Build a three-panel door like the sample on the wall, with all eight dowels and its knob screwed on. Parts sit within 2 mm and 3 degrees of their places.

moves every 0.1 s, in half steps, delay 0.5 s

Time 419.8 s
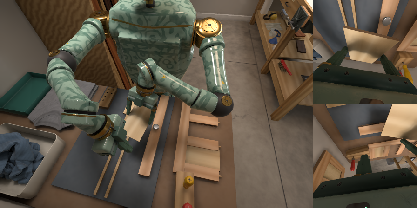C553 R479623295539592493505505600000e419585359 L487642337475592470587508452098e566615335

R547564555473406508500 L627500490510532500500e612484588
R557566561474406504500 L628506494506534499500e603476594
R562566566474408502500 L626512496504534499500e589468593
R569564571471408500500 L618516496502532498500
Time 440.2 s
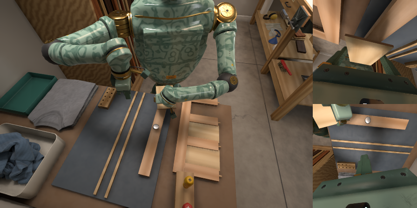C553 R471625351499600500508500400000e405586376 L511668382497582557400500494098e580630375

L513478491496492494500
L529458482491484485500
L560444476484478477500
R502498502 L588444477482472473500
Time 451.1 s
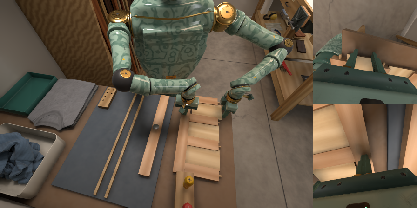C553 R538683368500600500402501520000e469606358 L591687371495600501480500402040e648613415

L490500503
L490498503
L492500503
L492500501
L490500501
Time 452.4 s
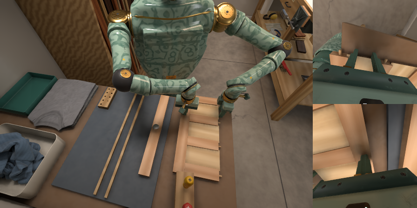C553 R538683368500600500402500520000e469606358 L587687372496600501480500402040e646615412

hold
L500500500
R498504500
R498482500
R496460498 L502494500
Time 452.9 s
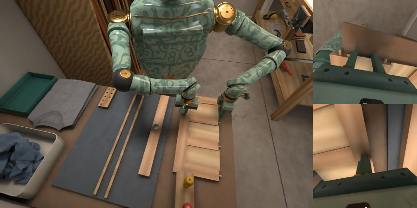C553 R538683368500600500402500520000e469606358 L587687372495600501480500402040e647615413

R483456485 L510470499
R466468465500502498500 L514450495500496500532
R446480440502504496500 L505446480500484502500
R432484419503504492500 L483454463502468502500
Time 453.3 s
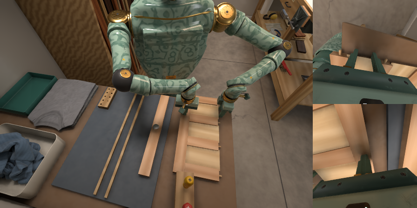C553 R537682368500600500402500520000e469605358 L587687372495600501480500402040e647615413

R431486407503506490500 L444470444504452502500
R431484401501506490500 L411484433506440500500
R429486400501506492500 L389494435506440500500
R423488406500504494500 L380496443504442500500
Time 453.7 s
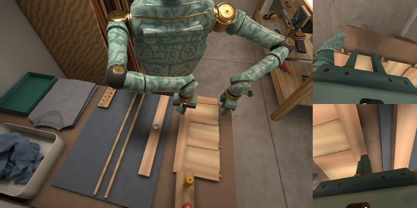C553 R531675361502600500402502521000e460600356 L589679370495600501485500401040e648611413

R412492417500500500500 L375492451502446498500
R401496426498498506500 L373488456502448498500
R395500430497496508500 L372482462502448498500
R397500432497494508500 L372478468500450500500
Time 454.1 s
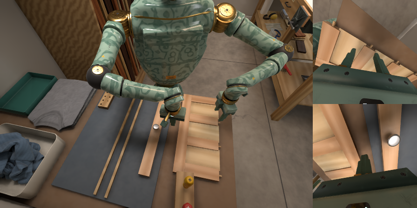C553 R516672340509600501404508525000e443600358 L573675357494600502523504403072e637613396

R399498430499494510500 L372474474500450498500
R407498433499496510500 L371472480500450498500
R428496444498496506500 L369468486500448498500
R451496460498498504500 L372472494500448498500
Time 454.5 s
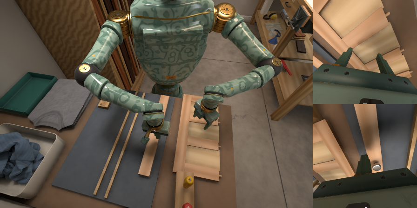C553 R499671325507600501403507525000e435600360 L550673348495600503555505416072e621614381

R476496478 L381486505498450496500
L401504513496454496500
L437524511496470500500
L469534506498486502500
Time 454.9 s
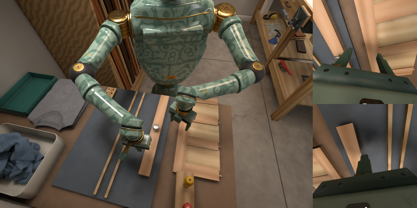C553 R477671310501600501402501520000e429601362 L520667343497600502584504446072e589607367

L492526503
hold
hold
hold
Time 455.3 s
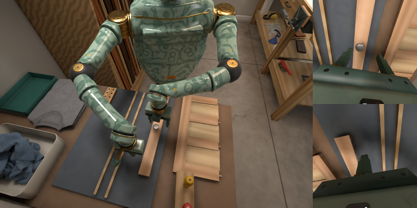C553 R474671307500600500402500520000e429601362 L499667344500600500597500474072e568604366

hold
hold
hold
L500516500
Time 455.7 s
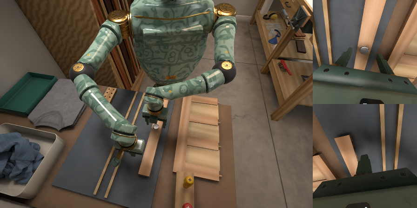C553 R474670307500600500402500520000e429601362 L498671344500600500597501476072e567606366

L498536500500498498500
L498546500
L498546500
L500544500
L500540502498500500500
L498524502
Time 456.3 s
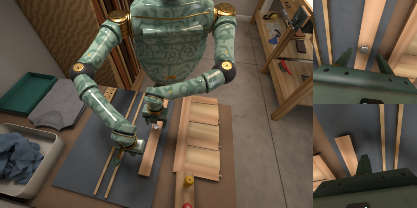C553 R474670307500600500402500520000e429601362 L498673344499600500597501476072e566608367

hold
hold
hold
L502500500
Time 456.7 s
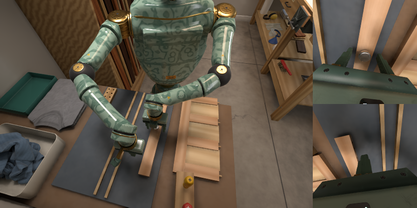C553 R474670307500600500402500520000e429601362 L498683344500600500597500477072e564614369

L502504500
L500508502
L500508502
L500508500
L500498500
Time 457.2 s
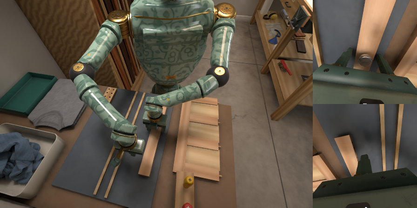C553 R474670307500600500402500520000e429601362 L498685344500600500597500477072e564614369

hold
hold
hold
hold
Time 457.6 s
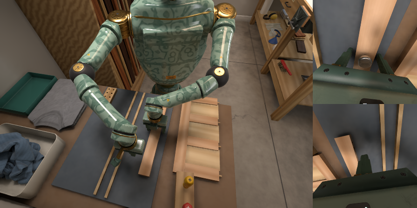C553 R474670307500600500402500520000e429601362 L498686344500600500597500477072e564615370

hold
L502492500
L502486500
L502482500
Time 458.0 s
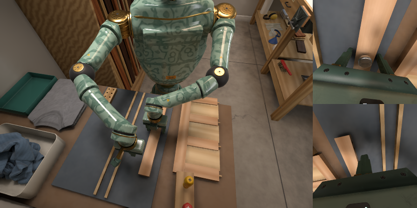C553 R474671307500600500402500520000e429601362 L498686344500600500597500477072e564615370

L500484502
L500490502
hold
hold
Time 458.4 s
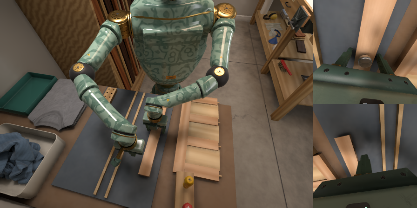C553 R474671307500600500402500520000e429601362 L498685344500600500597499477072e564614369

L500498500500502500460
L500498502500502500460
L500500502500500500460
L500500502500500500490
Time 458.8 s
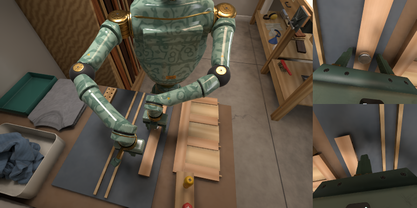C553 R474671307500600500402500520000e429601362 L498683344500600500597500477072e564613369

L500500502500500502490
L500500502500500502490
hold
hold
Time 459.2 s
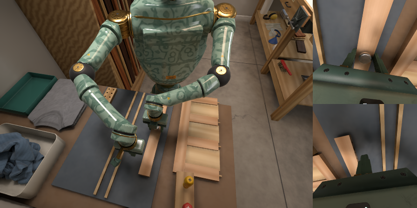C553 R474671307500600500402500520000e429601362 L498682344500600500597500476050e564613369

hold
hold
R494480500498502502500 L500478502
R484468497498504502500 L502454502
R462486493496508504500 L516428503500498498500
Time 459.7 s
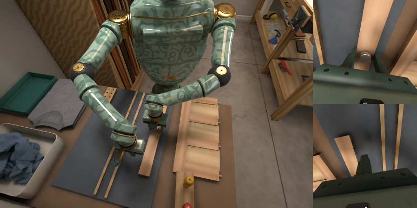C553 R474671307500600500402500520000e429601362 L498682344500600500597500476050e565613369

R444514494496508504500 L536416507
R436520495500502500500 L563414511500498496500
R440508501504494496500 L587420515501496492500
R452494504504492496500 L605432516501496490500
R467484508502488498500 L613442514501496490500
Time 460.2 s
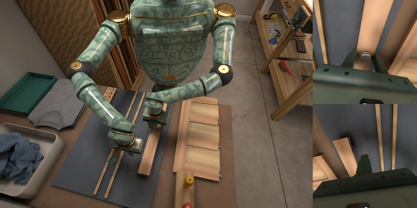C553 R470667306499600498403499523000e426599363 L499675345500600500597500477050e567608367

R510472523502468498500 L618456511501496492500
R555466540502444498500 L620466505501496492500
R590470557502428498500e509488493 L624480501
R605478566500422498500e519492487 L625492495500498496500
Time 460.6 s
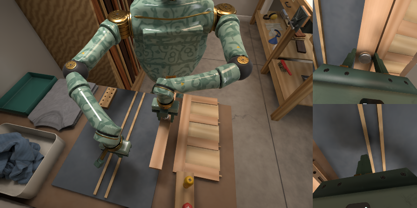C553 R458669306500600500402500522000e420601366 L516659347504600499598496479050e584596364

R613488573500422498500e529500484 L623506487500498500500
R613496573500426498500 L620516481
R613502573500428498500 L616532477500498504500
R611506572500430500500 L608544474500498506500e574544558
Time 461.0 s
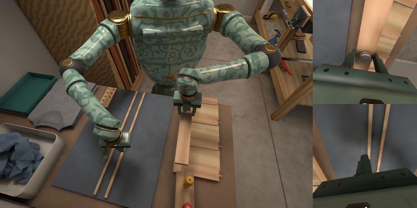C553 R464664311501600501400501494000e418599367 L537652348509600500598491481050e599590367

R609512572500434500500 L600558473502500506500e556554552
R607518572500436500500 L590572473502502506500e543550547
R605526572500438500500 L574584475500500506500
R597532567498442500500 L558588480500500506500
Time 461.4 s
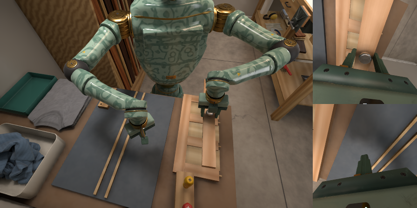C553 R490662328501600501423502437000e426600363 L565656345507600500598493481050e625593379

R573538550498460500500 L535578489
R546540532500478500500 L516560495
R521526516500492498500 L502530498498500500500
L498508500
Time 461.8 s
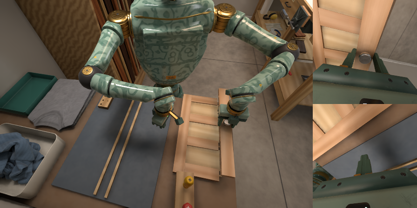C553 R513666343500600501460501408000e442604359 L584671339502600500598499480050e634604389

hold
hold
hold
hold
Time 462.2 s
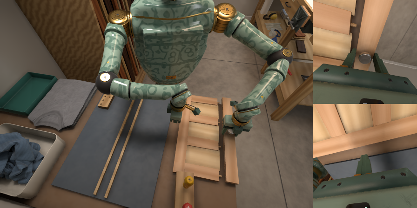C553 R524674350499600500480500402000e452610358 L589684337500600500598500480050e634611391

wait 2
R500518500 L494500500
R502538500 L490502499
R502548500 L488504499
R502546502 L492502499
R502542502 L494500500
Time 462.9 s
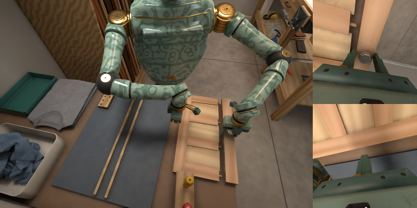C553 R524674350500600500480500402000e452611359 L589684337500600500598500480050e634611391

R500534502
R500520500
R500506500
hold
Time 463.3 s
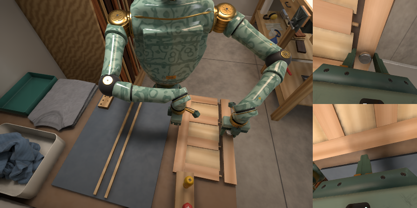C553 R524681350500600500480500402000e453617360 L587686337500600500598500480050e633612390

hold
L498498502
R502500502 L494498502
L492498503
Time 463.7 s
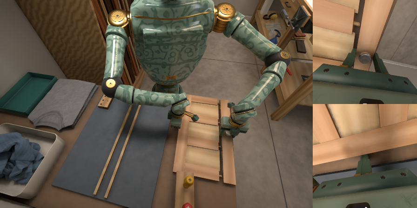C553 R525688350500600500480500402000e454620362 L587686337500600500598500480050e632612390

R504498500 L490498503
L490498503
R504498498 L490498503
L486498503
R502500500 L486498503
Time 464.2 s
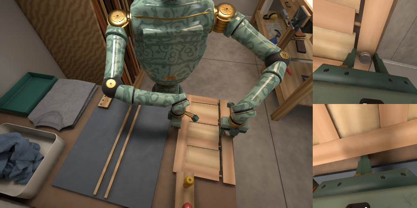C553 R525688350500600500480500402000e454620362 L586686337500600500598500480050e632612390

R504500500 L484498503
R506500500500500500500 L482498505
R508500501 L478498504
L473498506
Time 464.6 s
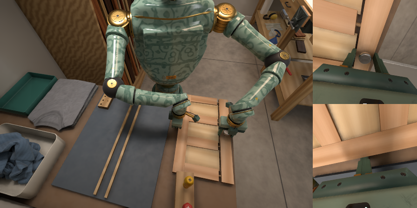C553 R526687350500600500480500402000e455620362 L585686337501600500598499480050e632612389

R510500499 L471498506
R512500499 L467498506
R514500499 L465498507
R498500500500500500500 L498496500500500500500
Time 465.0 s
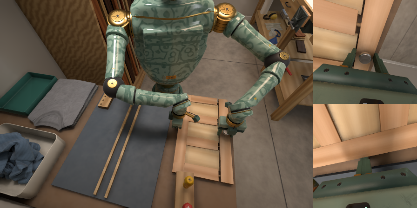C553 R525688350499600500480500402000e455619361 L584686337502600499598498480050e631612389

R500500502500500498500
hold
R502498502
hold
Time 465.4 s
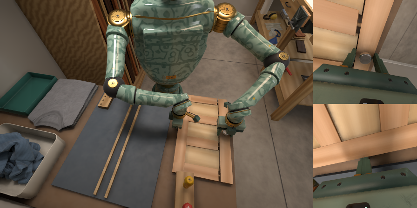C553 R525688350498600500480500402000e456619361 L584686337503600499598497480050e631612388

hold
R500498502498500498500 L500498500500500500520
hold
hold
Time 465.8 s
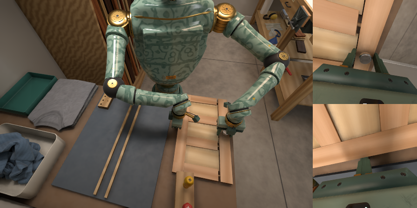C553 R525688350499600500480500402000e455619361 L584686337503600499598497480050e631612388

R500500500 L500500500
L500498500
L500478502
L502452502
L508434499
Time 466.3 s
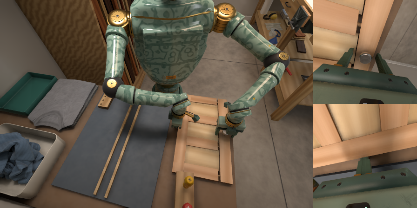C553 R525687350500600500480500402000e455619362 L584686337503600499598497480070e631612388

L518426495
L537418489498506502500
L556410480498510504500
L566406475497516508500
L568404473495522510500
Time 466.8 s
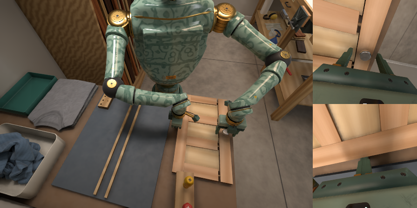C553 R525687350500600500480500402000e455620362 L584679337503600499598497480070e632608388

L566408473489530513500
R500496500 L560410474481540517500
R498480502 L546420481473548516500
R496462502 L529432488465552515500
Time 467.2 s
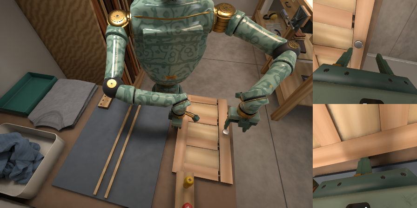C553 R525688350500600500480500402000e455620362 L593661334501600497597499475070e638599392

R494452502 L521444494471542510500
R494456502 L522452496482526505500
R496472502 L514468495492510501500
L504488498496502502500
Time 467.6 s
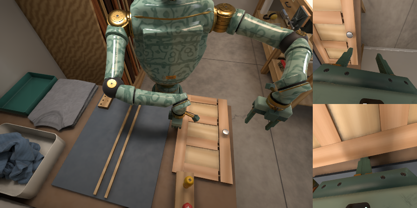C553 R525687350500600500480500402000e455619361 L606642328488599488588505452070e645595401

R500498500
hold
hold
B500504498
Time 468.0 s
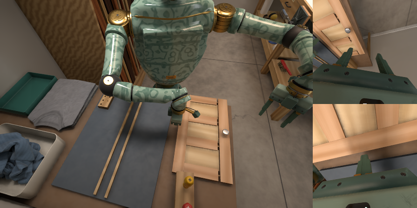C553 R524678350500600499480499402000e453613359 L611631326477594476572500431070e648594406

B499510493
B498518488
B497526483
B497533479
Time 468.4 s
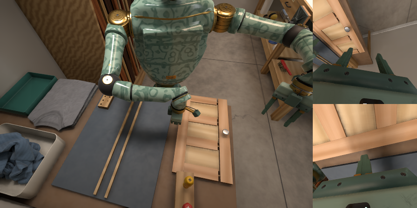C553 R524678350500600500480500402000e453613359 L611631326476594475572500431070e648594407

B497539474
L502500500 B497544471
B496548468
B496550467
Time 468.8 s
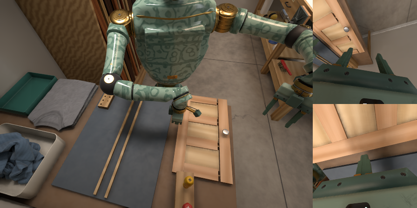C553 R527678351500600500477500403000e457613363 L613631325476594475571499429070e654594404

B496552466
B496553465
B496551466
B496548468
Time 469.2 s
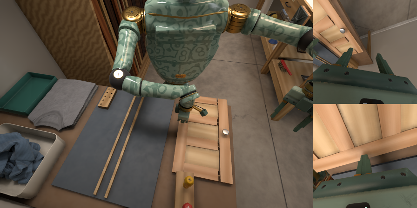C553 R536678353500600500470500405000e467613370 L619631320474594477565499424070e667594395

B496545470
B497540474
B497534478
L498498500 B498527482
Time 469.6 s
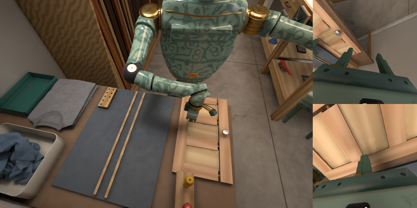C553 R547678354500600500460500408000e480613378 L627631313472594480557500418070e682594383

B498520487
B499512492
hold
hold
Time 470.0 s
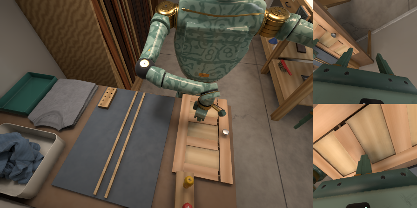C553 R557678355500600500453500412000e492613384 L633631307470594482550500413070e692594373

hold
hold
hold
hold
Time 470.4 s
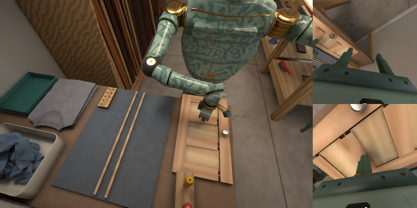C553 R560678354499600500450500413000e495613385 L635631304470594483547500412070e696594369

hold
Re501512504
Re503538514
Re508562523
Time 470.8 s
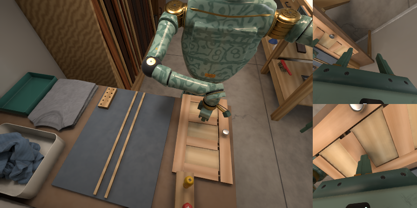C553 R560678354500600500450500413000e495613385 L635631304470594483547500412070e696594369

Re513572528
R502500501e520572530
Re527568533
Re531562532
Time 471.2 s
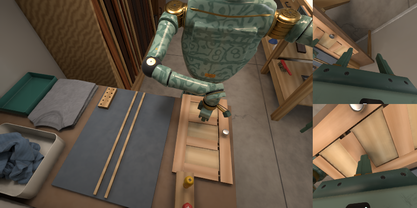C553 R560678354500600500450500413000e495617387 L635631304470594483547500412070e696594369

R498500500e522542523
hold
hold
hold
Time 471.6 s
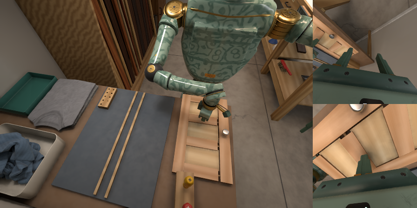C553 R560678354500600500450500413000e499631393 L635631304470594483547500412070e696594369

R507476502504510493540
R515452502511522485540
R529428501521540478540
R545416497529556474515
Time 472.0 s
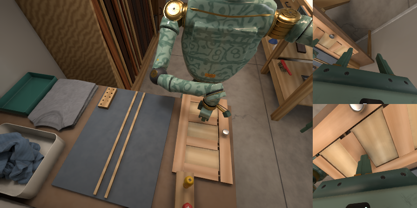C553 R560678354500600500450500413000e502637396 L635631304470594483547500412070e696594369

R558424485528568481500
R564448474525572494500
R564486459515576509500
R561520448503576522500e580476472
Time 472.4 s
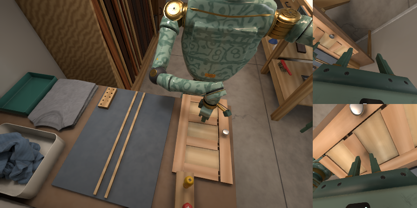C553 R562671355507600505441508420051e501631392 L635631304470594483547500412070e696594369

R554550443493574531500e590490482
R543564448486568534500
R526562463484552529500
R511550479486534520500
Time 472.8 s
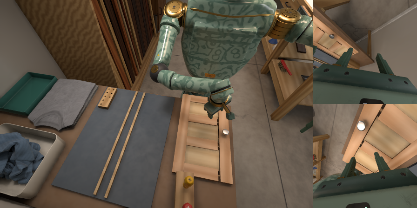C553 R574658351522596516412527460055e508621384 L635631304470594483547499412070e696594369

R502530491490516511500
hold
hold
hold
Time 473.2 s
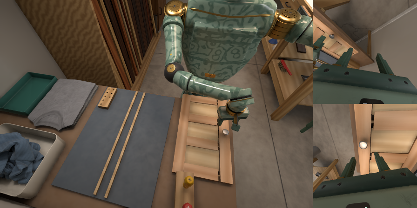C553 R585669340506600505401506509055e526619382 L635631304470594483547500412070e696594369

hold
hold
hold
R500516500
